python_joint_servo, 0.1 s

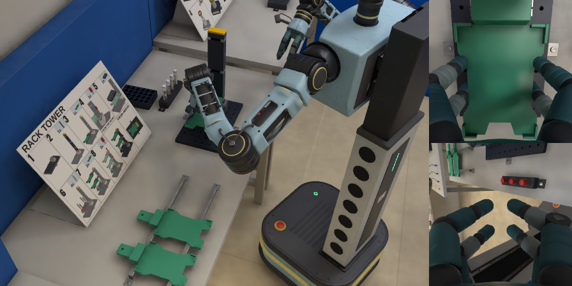R joints 21 24 -26 134 -100 94 -45, 305 7 200, -15 76 -63, 35 -56 -75, 15, tips 19 -16 129, 19 15 129, -19 16 129, -19 -16 129. L joints -13 63 6 124 75 -83 54, 383 300 68, 15 -29 -95, -90 -43 -1, 72, tips 18 44 131, 19 -44 131, -19 -42 131, -19 41 131. Torso joints 620. Base. Camera -487 1135 1117, 50 -51 -70, -70 -71 0
right.servo_j([0.373, 0.426, -0.462, 2.342, -1.746, 1.638, -0.784])
right.gripper.move(0.015)
right.move_thumb(0.019, -0.016, 0.129)
right.move_index(0.019, 0.015, 0.129)
right.move_middle(-0.019, 0.016, 0.129)
right.move_ring(-0.019, -0.016, 0.129)
left.servo_j([-0.222, 1.107, 0.113, 2.173, 1.314, -1.448, 0.935])
left.gripper.move(0.072)
left.move_thumb(0.018, 0.044, 0.131)
left.move_index(0.019, -0.044, 0.131)
left.move_middle(-0.019, -0.042, 0.131)
left.move_ring(-0.019, 0.041, 0.131)
torso.move(0.620)
base.move(0.000, 0.000, 0.000)

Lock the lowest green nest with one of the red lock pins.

right.servo_j([0.426, 0.352, -0.598, 2.285, -1.903, 1.703, -0.385])
right.gripper.move(0.010)
right.move_thumb(0.019, -0.016, 0.130)
right.move_index(0.019, 0.015, 0.130)
right.move_middle(-0.019, 0.015, 0.130)
right.move_ring(-0.019, -0.015, 0.130)
left.servo_j([-0.215, 1.106, 0.105, 2.174, 1.312, -1.445, 0.940])
left.gripper.move(0.057)
left.move_thumb(0.019, 0.026, 0.130)
left.move_index(0.019, -0.014, 0.127)
left.move_middle(-0.019, -0.016, 0.127)
left.move_ring(-0.019, 0.016, 0.128)
